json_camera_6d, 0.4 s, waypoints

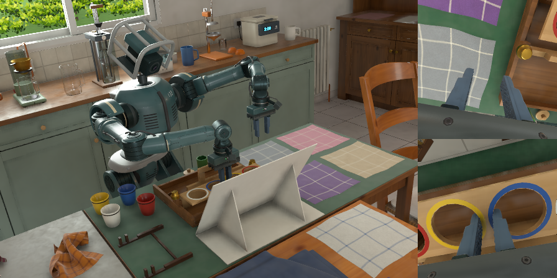R 63 158 1599, 9 91 41, -83 29 -47, 16. L 217 -29 1765, 9 91 41, -85 28 -45, 39. Base. Camera 901, -9 -91 -41
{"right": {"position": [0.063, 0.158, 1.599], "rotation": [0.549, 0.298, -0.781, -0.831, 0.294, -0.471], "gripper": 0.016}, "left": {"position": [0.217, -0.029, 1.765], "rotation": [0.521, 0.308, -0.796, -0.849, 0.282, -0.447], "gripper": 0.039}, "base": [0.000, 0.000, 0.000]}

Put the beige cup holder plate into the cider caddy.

{"right": {"position": [0.064, 0.175, 1.612], "rotation": [0.542, 0.299, -0.785, -0.835, 0.292, -0.466], "gripper": 0.000}, "left": {"position": [0.217, -0.029, 1.765], "rotation": [0.521, 0.308, -0.796, -0.849, 0.282, -0.447], "gripper": 0.039}, "base": [0.000, 0.000, 0.000]}
